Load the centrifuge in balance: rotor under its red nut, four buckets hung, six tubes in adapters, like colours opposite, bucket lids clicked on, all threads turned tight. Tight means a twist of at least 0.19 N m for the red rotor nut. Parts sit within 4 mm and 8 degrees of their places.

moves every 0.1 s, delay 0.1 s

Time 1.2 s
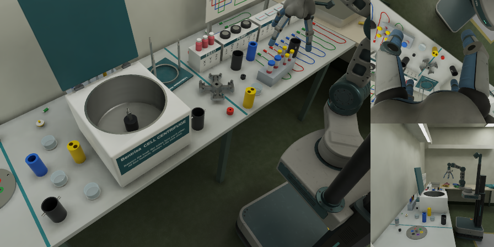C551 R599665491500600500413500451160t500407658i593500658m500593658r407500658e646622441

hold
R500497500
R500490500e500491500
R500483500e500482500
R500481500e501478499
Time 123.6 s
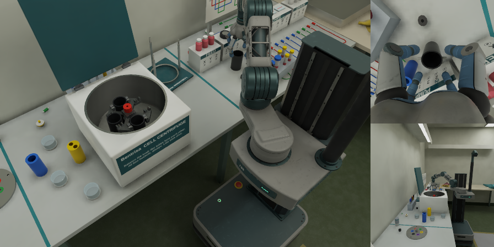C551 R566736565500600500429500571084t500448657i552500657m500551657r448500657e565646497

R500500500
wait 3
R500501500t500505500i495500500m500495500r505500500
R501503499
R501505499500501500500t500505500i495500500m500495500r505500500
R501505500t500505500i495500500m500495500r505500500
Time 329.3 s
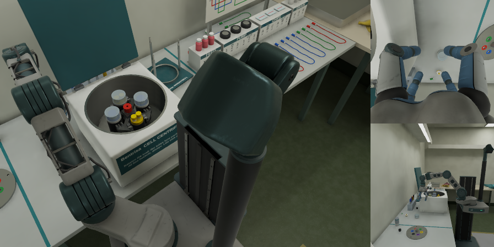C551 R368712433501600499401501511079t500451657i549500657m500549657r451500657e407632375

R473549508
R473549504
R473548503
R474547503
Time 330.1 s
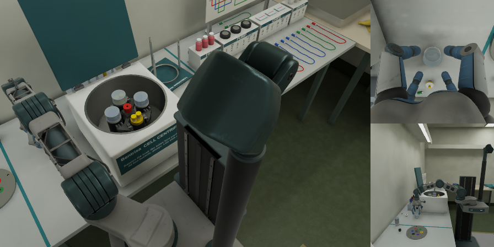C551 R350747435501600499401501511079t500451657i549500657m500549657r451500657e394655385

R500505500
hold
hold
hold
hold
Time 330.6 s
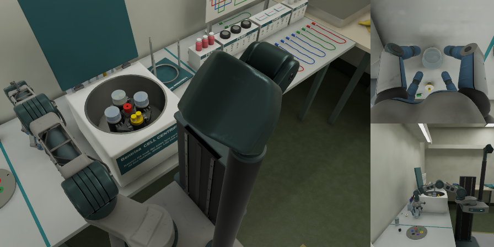C551 R349750435500600500401500511079t500451657i549500657m500549657r451500657e394657385

hold
R500501500t500504500i495500500m500495500r504500500
R500503501
R500505501t500504500i495500500r504500500
R500506500t500504500i496500500m500496500r504500500
R500505500t500502500i496500500
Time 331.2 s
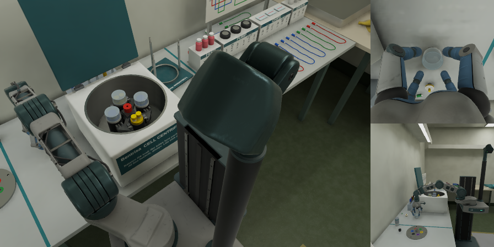C551 R350751436500600500401500511071t500455657i545500657m500545657r454500657e394658386

R500505500t500510498i484500496m500484497r515500497
R500505500t500503499i494500498m500494499r505500499
R500505500t500510498i486500496m500485496r515500496
R500506500t500496502i508500502m500507502r495500502
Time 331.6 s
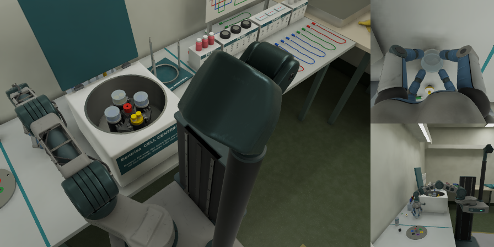C551 R349753436500600500401500511055t500462656i535500656m500536656r463500656e393660386

R500507500t500495502i509500503m500509502r493500502
R500500500t500506498i489500497m500489497r511500497
Rt500520493i469500488m500469488r530500488
Rt500528488i458500478m500457478r541500479
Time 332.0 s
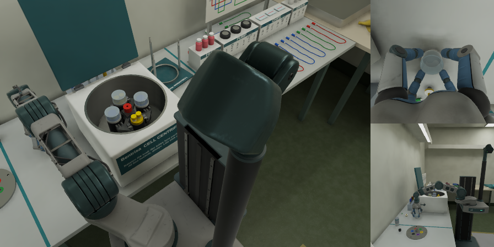C551 R349755436500600500401501511059t500461657i539500657m500539657r461500657e393660386

Ri462500480m500463481r537500481
Rm500463480
Rt500523490
Rt500518493i471500487m500471487r529500487
R500499500t500506498i490500497m500490497r510500497
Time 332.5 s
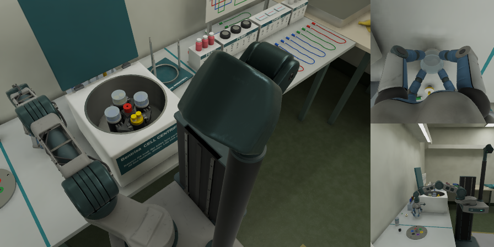C551 R349754436500600500401500511050t500465655i534500656m500534656r465500656e393660386

Rt500499500i501500500m500501500r499500500
Rt500497500i503500500m500503500r497500500
hold
hold
hold
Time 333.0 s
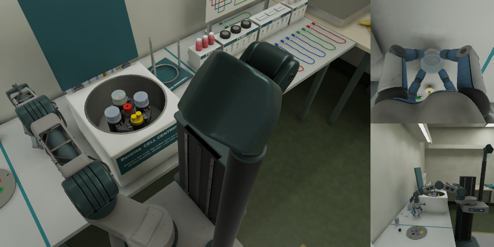C551 R349754436500600500401500511056t500462656i537500656m500537656r462500656e393660386

Ri502500500m500502500r499500500
Rt500498501i503500501m500503501r498500501
R500498500i503500501m500504501r497500501
R500492500t500497501i503500501r497500501
R500485500t500498501
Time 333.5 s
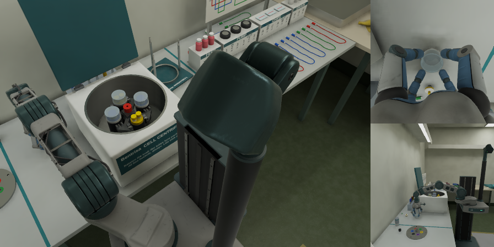C551 R349753436500600500401500511060t500460656i540500657m500540657r461500657e393660386

R500483500
R500486499m500501500
R500492500
R500497500
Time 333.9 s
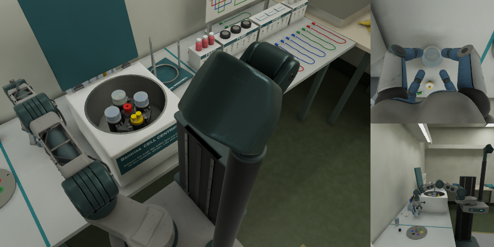C551 R349747436500600500401500511064t500458657i541500657m500541657r459500657e394656385

hold
hold
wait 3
R501506500t500492500i508500500m500508500r492500500
R501511500
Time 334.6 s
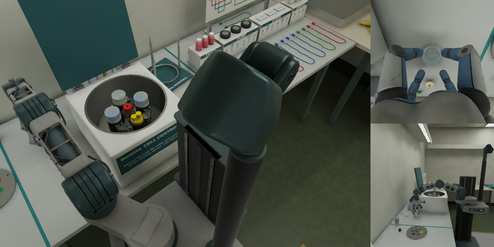C551 R349747436500600500401500511064t500458657i541500657m500542657r459500657e394656385

R501509500t500494500
hold
hold
hold
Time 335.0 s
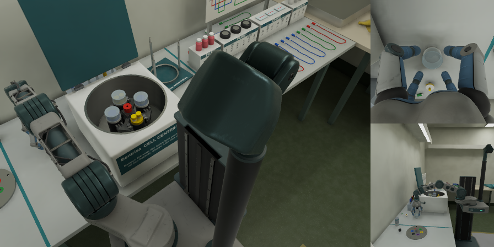C551 R350750436500600500401500511079t500451657i549500657m500549657r451500657e394658386

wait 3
R500501500t500505500i495500500m500495500r504500500
R500503500
R500505500t500505500i495500500r504500500
R500506500t500504500i496500500m500496500r504500500
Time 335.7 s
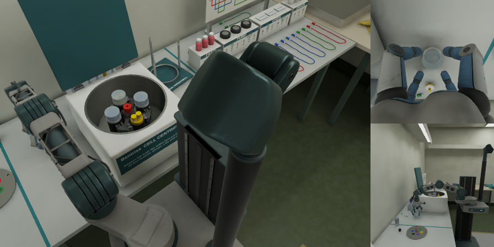C551 R350751436500600500401500511072t500455657i546500657m500546657r454500657e394658386

R500506500t500503499i495500499m500495499r505500499
R500505500t500510497i484500496m500484496r515500496
R500505500t500503499i495500499m500496499r504500499
R500505500t500498501i503500501m500503501r498500501
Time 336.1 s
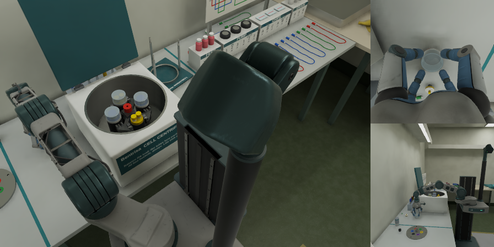C551 R350753436500600500401500511055t500462656i536500656m500536656r463500655e393659386

R500506500i508500502
R500507500r495500502
R500504500t500504501i496500501m500497501r503500501
R500501500i495500500
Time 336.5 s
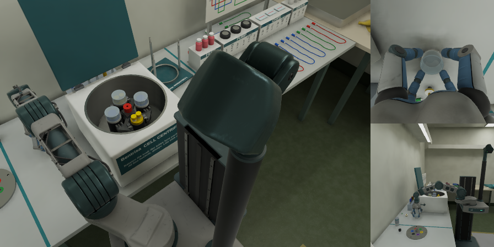C551 R350756436500600500401501511064t500458657i542500657m500542657r458500657e393661387

R500500500500501500500t500505500i495500500m500495500r505500500
Rt500506500i494500500m500495500r505500500
Rm500495500r505500500
Rt500506498i492500497m500491497r509500497
Rt500515493i477500490m500476490r523500490
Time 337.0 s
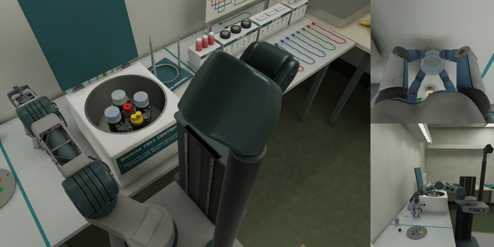C551 R349756436500600500401500512053t500465658i536500658m500537658r463500658e393661387

Rt500521490i468500484m500467484r532500484
Rt500519492i472500487m500471487r529500487
R500492500t500520492i470500486m500469485r531500486
R500479500t500521491i468500484m500467483r533500484
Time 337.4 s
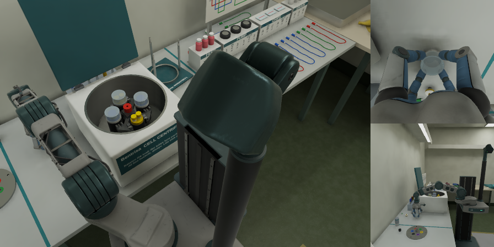C551 R350756436500600500401501512050t500466657i534500657m500535657r465500657e393661387

R505467500m500466483
R514459499
R522454499500500500500
R525451499i467500484
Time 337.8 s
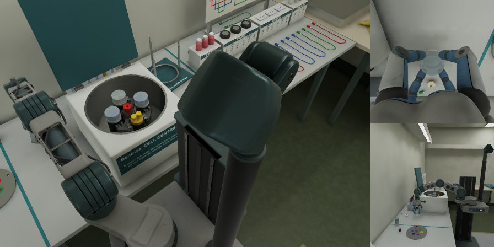C551 R352744436500600500401500512050t500466657i534500657m500535657r465500657e396652385

R527451499
R527451499
R526450496
R524450492
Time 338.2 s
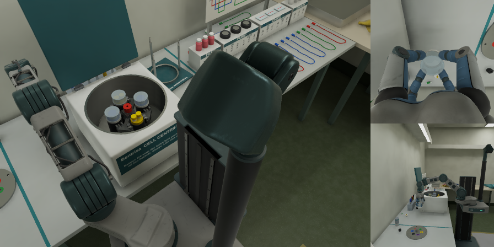C551 R363723436500600500401500512050t500466657i534500657m500535657r465500657e404638379

R525452491
R530455492
R535460498
R538467505
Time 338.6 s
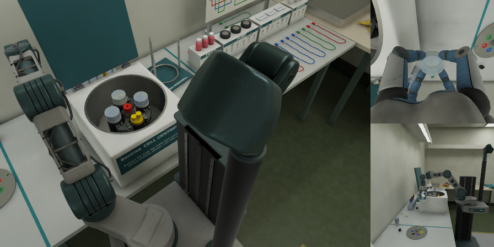C551 R374702432500600501401500511050t500466656i534500657m500535657r465500657e413627372

R542476508
R547483506
R552489501500499500500
R555495499
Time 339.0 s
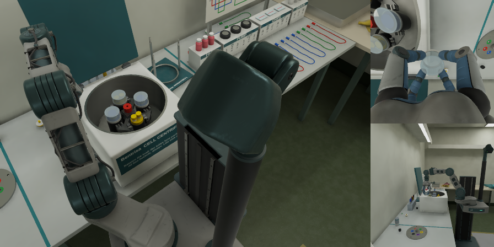C551 R392691435500600500401500511050t500466656i534500657m500535657r465500657e422621369

R555499498
R555502498
R556504498
R556505499
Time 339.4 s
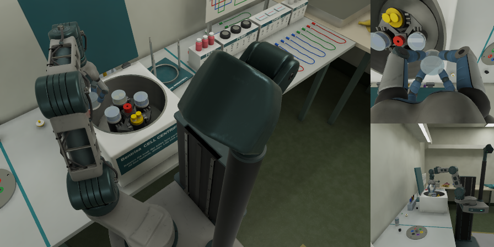C551 R415690434499600501401499510050t500466656i534500657m500535657r465500657e432617364

R555505499
R554506498
R549509498
R539512499
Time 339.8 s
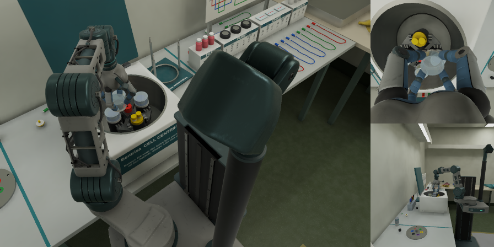C551 R442693433499600500401499511050t500466656i534500657m500535657r465500657e440615362

R524515499499499499500
R510519500
R502516500500500499500
R500508500
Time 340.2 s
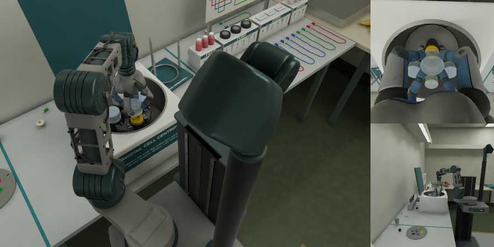C551 R451699433500600500400500510050t500466656i534500657m500535657r465500657e442615364

hold
hold
R499500500
hold
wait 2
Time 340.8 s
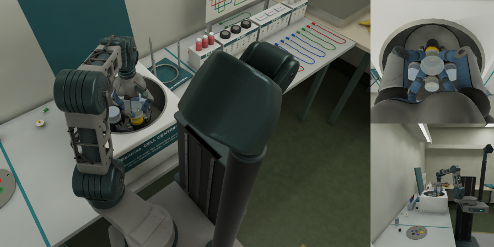C551 R451702433500600500400500510050t500466656i534500657m500535657r465500657e442616365

R500501499
R500502498
R500504498
R500505499
R500506499
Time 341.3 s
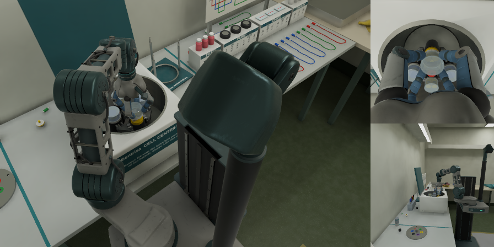C551 R451703433500600500400500510050t500466656i534500657m500535657r465500657e442616364

R500506500
R500505500
R500505500
R500506500
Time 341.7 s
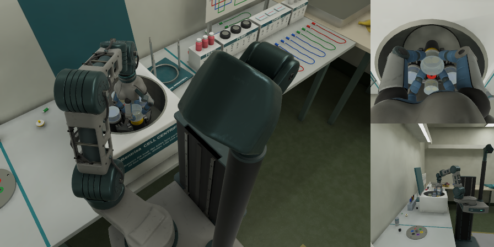C551 R451705433500600500400500510050t500466656i534500657m500535657r465500657e442616365

R500506500
R500505500
R500505499
R500506499
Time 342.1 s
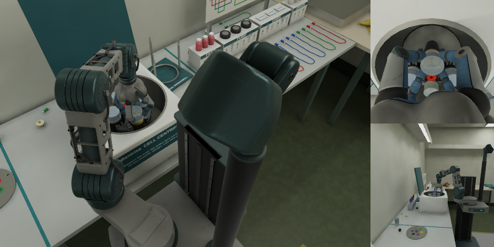C551 R450708433500600500400500510050t500466656i534500657m500535657r465500657e442616366

R500506500
R500505500
R500506500i467501483r533501483
R500506500
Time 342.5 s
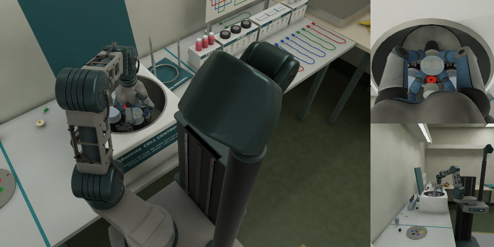C551 R450710433500600500400500510050t500466656i534500657m500535657r465500657e442616367

R500506500
R500506499i467501483m499465482r534501483
R500508499
R500510500i466501483m499465482r534501483
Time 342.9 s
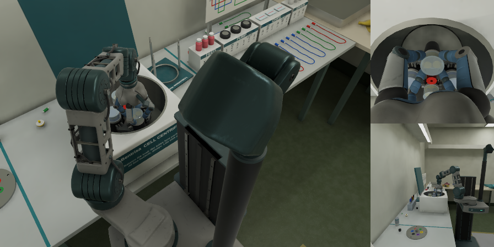C551 R451711433500600500400500510049t500466656i534500657m500535657r465500657e442617367

R500512499i466501482r535501482
R500500501500500500500t500523490i465500482m500464482r536500482
R500500500
hold
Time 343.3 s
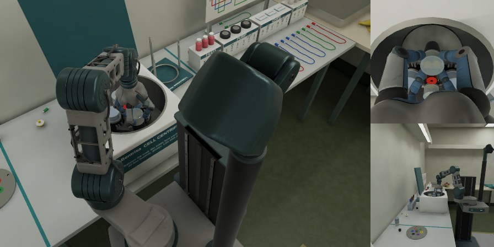C551 R450711433500600501400500510049t500466656i534500657m500535657r465500657e442617367

hold
hold
hold
R500500500i464500481m500464481r536500481
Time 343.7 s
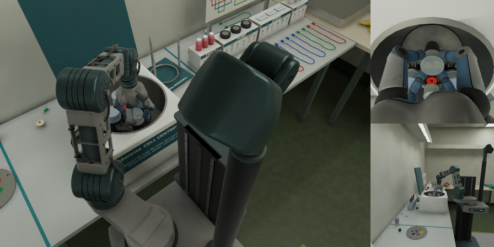C551 R451711433500600501400500510049t500466656i534500657m500535657r465500657e442617367

hold
hold
hold
Ri466500482m500465482r535500482
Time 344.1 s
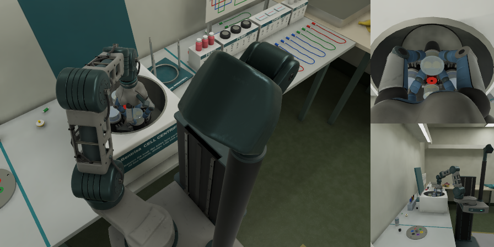C551 R451711433500600501400500510049t500466656i534500657m500535657r465500657e442617367

R500501499t500511496i483500493m500482493r518500493
Rt500499500i501500500m500501500r499500500
Rt500498500i502500500m500502500r498500500
R500501499499500500500t500496500i504500500m500504500r496500500
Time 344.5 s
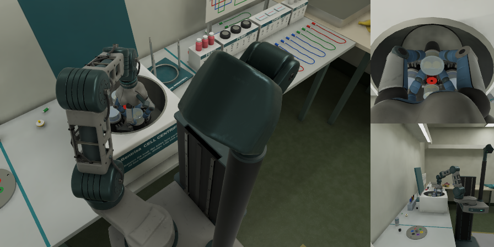C551 R451711433500600501400500510053t500465657i535500657m500536657r464500657e442617367

Rt500493500i507500500m500506500r494500500
Rt500492500i507500500m500506500r493500500
Rt500495501r496500501
Ri502500501
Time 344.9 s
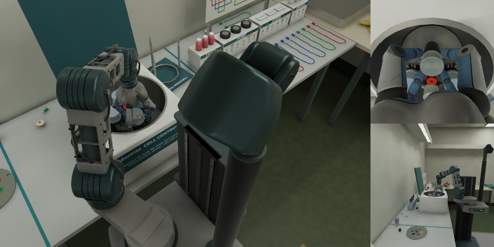C551 R451712433500600500400500510067t500456657i543500657m500543657r457500657e442617368

hold
R500499500
R500489500
R500477499t500496500i505500500m500505501r495500500
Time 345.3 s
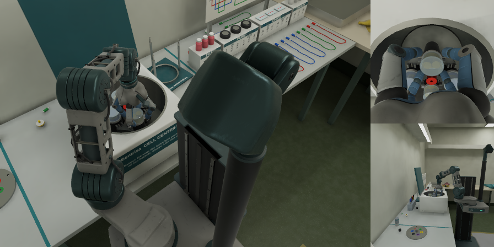C551 R451711433500600500400500510068t500456657i543500658m500544657r456500658e442617367

R500470497t500484500i516500500m500516501r484500500
R501469493t500485500m500515500
R503471483
R506473473
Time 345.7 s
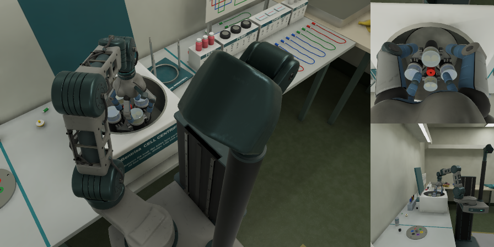C551 R451699431500600500400500510095t500442658i556500658m500557658r443500658e442615362

R506475468
R506477468
R507477467
R507476464
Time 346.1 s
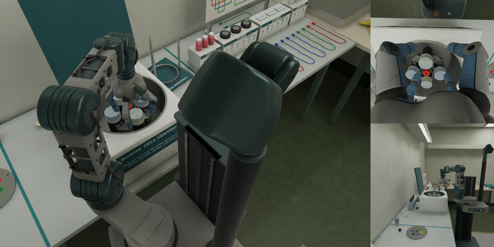C551 R454688417500600501401500510099t500441657i559500658m500559657r441500658e440613349

R507477463
R506480466
R504490477
R502501487
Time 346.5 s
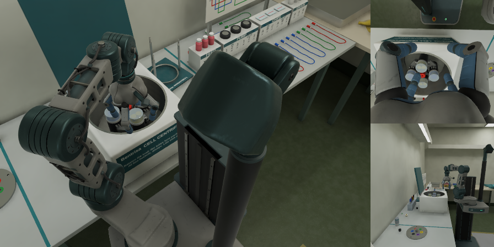C551 R457679402500600501400500510099t500441657i559500658m500559657r441500658e435614333

R501505495
hold
hold
R500500500
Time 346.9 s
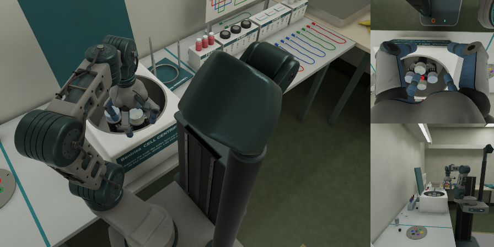C551 R457680401500600500400500510099t500441657i559500658m500559657r441500658e435614332

hold
hold
hold
hold
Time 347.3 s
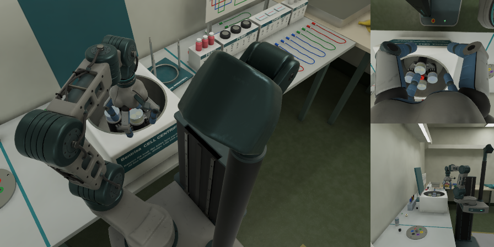C551 R457680401500600500400500510099t500441657i559500658m500559657r441500658e435614332

hold
hold
hold
hold
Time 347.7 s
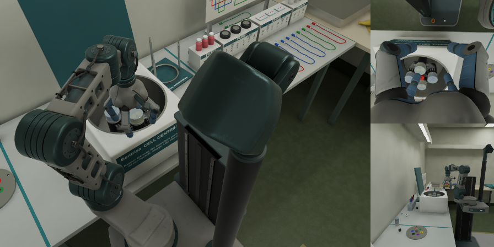C551 R457680401500600500400500510099t500441657i559500658m500559657r441500658e435614332

done
